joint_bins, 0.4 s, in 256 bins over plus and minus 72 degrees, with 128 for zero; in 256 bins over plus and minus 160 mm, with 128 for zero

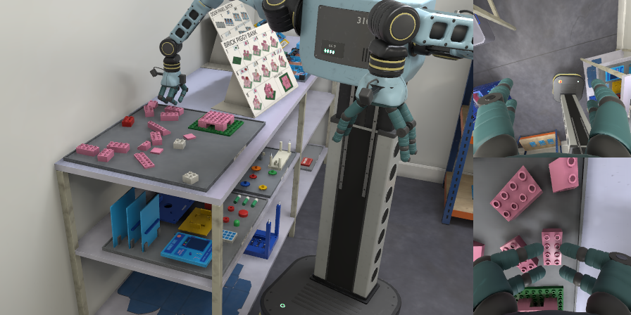R joints 54 115 -121 76 137 -38 101, 48 -690 41, 0 0 -100, -98 -19 0, 19, tips 19 -18 109, 19 17 109, -19 17 109, -19 -17 109. L joints 106 48 -94 91 -79 98 -47, 505 236 329, 0 0 -100, 0 -100 0, 112, tips 19 66 131, 19 -66 131, -19 -66 131, -19 66 131. Torso joints 756. Base. Camera 1358 523 728, -73 -51 -45, -58 81 2

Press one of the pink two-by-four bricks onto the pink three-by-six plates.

130 127 125 127 129 129 127 43 128 128 128 128 128 128 128 128 128 128 128 128 128 128 128 128 128 128 128 255 128 128 128 128 128 128 128 128 128 128 128 128 128 128 128 128
